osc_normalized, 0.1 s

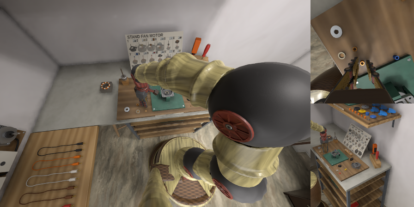R 383 278 45, 0 0 -100, 97 -26 0, 25. Camera 39 196 677, 47 1 -88, 3 -100 0

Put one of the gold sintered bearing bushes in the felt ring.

[0.000, 0.000, 0.000, 0.000, 0.000, 0.000, 0.85]
